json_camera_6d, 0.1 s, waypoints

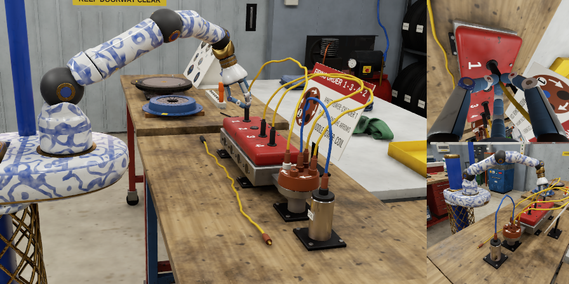R 113 -133 1789, 37 89 25, 92 -32 -22, 5, tips 0 -7 144, 10 8 146, -10 7 146. Base. Camera 1437, 2 -95 -31
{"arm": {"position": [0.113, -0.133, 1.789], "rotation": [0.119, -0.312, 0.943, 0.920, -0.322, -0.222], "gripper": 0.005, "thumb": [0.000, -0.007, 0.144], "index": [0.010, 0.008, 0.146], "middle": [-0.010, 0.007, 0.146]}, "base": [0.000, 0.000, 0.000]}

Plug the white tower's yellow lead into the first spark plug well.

{"arm": {"position": [0.112, -0.111, 1.797], "rotation": [0.118, -0.305, 0.945, 0.919, -0.327, -0.220], "gripper": 0.000, "thumb": [0.000, -0.004, 0.143], "index": [-0.001, -0.001, 0.140], "middle": [0.001, 0.000, 0.140]}, "base": [0.000, 0.000, 0.001]}
